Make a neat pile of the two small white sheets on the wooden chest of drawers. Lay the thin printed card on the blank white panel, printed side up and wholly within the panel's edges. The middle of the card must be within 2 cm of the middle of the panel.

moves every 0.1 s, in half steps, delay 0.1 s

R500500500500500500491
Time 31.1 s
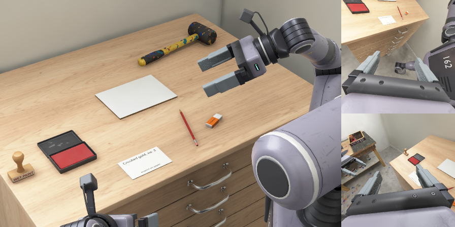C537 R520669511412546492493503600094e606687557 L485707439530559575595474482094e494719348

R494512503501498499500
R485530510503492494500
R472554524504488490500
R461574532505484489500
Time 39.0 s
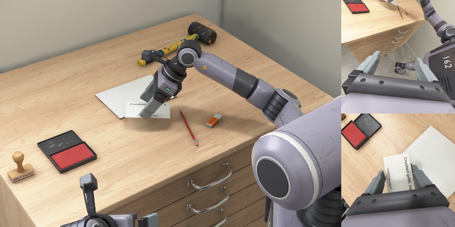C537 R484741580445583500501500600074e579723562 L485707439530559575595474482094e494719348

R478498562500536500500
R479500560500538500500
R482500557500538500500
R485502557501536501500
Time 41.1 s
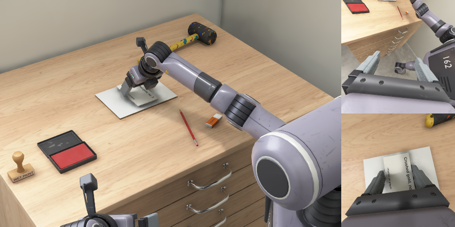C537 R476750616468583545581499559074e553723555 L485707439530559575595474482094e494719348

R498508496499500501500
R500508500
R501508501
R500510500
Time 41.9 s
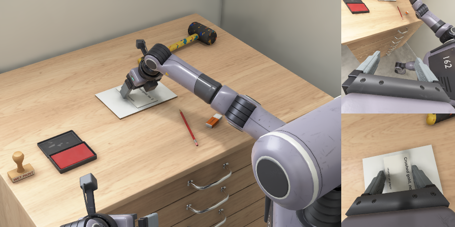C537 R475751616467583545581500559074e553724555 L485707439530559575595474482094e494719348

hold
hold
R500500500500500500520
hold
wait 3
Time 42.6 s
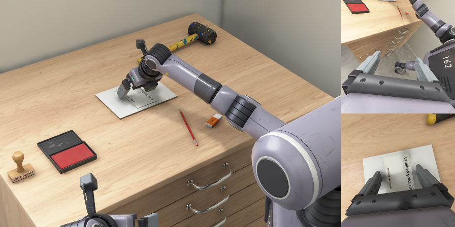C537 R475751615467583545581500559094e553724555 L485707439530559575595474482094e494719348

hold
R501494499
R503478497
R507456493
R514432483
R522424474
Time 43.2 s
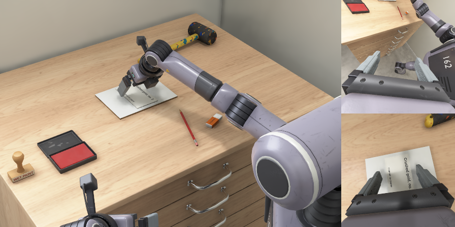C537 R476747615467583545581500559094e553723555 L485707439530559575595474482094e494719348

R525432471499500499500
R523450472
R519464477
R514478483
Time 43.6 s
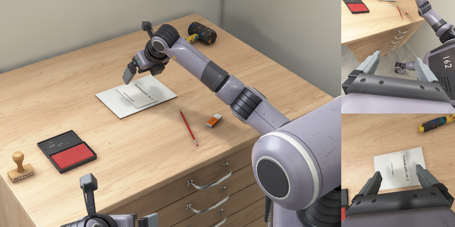C537 R481732609468584544581500559094e557719557 L485707439530559575595474482094e494719348

R505490491
R501498499
hold
hold
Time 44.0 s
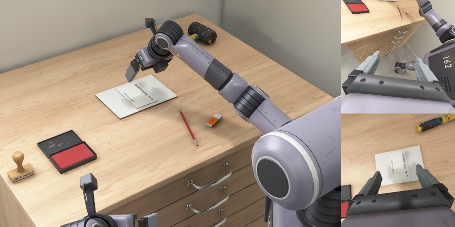C537 R483729607468584544581500559094e558719558 L485707439530559575595474482094e494719348

hold
hold
hold
hold
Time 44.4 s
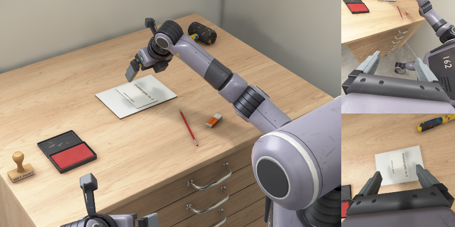C537 R483729607468584544581500559094e558719558 L485707439530559575595474482094e494719348

hold
hold
hold
hold
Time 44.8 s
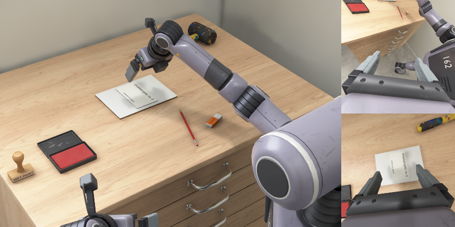C537 R482729607468584544581500559094e558719558 L485707439530559575595474482094e494719348

done
